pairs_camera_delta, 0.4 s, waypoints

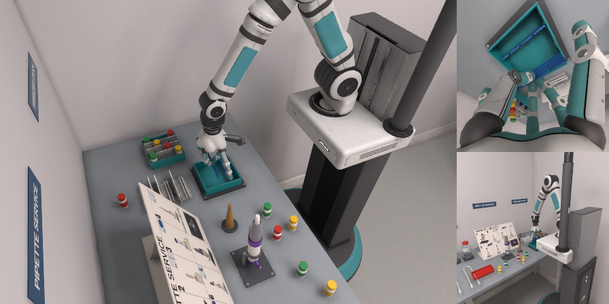R -58 29 1158, -5 68 73, -92 26 -30, 1, tips 0 -7 146, 92 -30 144, 6 7 148, -6 8 147, -93 -30 144. Base. Camera 947, 0 -71 -71

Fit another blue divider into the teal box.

position x=+16 y=+9 z=+19 rotation rx=+0.6 ry=+0.1 rz=-0.1 grip=-1 thumb thumb_x=+0 thumb_y=+8 thumb_z=-5 index index_x=-2 index_y=+1 index_z=+1 middle middle_x=-6 middle_y=-7 middle_z=-5 ring ring_x=+7 ring_y=-8 ring_z=-6 little little_x=+3 little_y=+1 little_z=+1 | base forward=+0 left=+0 turn_left=+0.0
